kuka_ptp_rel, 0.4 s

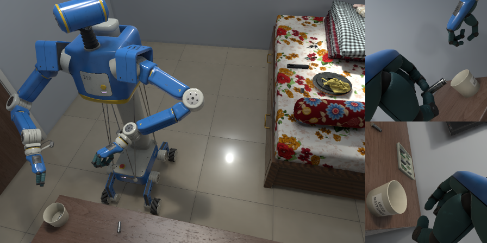R joints 34 45 -43 110 25 -47 7, 621 -95 420, 52 -6 -85, 58 76 29, 6, tips 17 32 106, 18 62 108, 6 43 74. L joints 22 75 -55 133 -27 -31 91, 493 146 437, 53 -31 -79, -67 42 -61, 0, tips 18 -35 106, 19 -55 108, 7 -44 63. Torso joints 648. Base. Camera 1022 736 1429, -65 -21 -73, -24 97 -6

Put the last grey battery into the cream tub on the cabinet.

R: PTP_REL {A1 -18.57, A2 9.48, A3 12.22, A4 11.56, A5 1.79, A6 12.13, A7 8.58}
R: GRIP(6.1)
L: PTP_REL {A1 21.92, A2 -9.15, A3 -14.17, A4 -8.10, A5 19.43, A6 -6.96, A7 -20.94}
